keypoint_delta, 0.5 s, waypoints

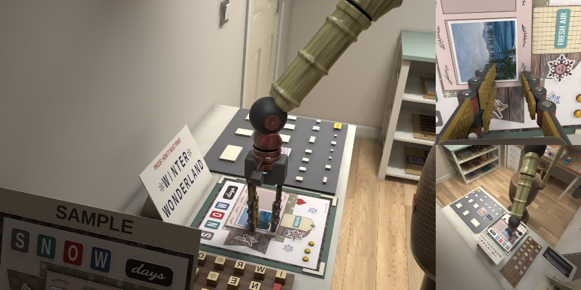R 137 699 974, 5 100 -1, 95 -5 -30, 34. Base. Camera 729, 2 45 89, 100 -4 0

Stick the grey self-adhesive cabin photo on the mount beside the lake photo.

R517456533496498500479504505 B500500500
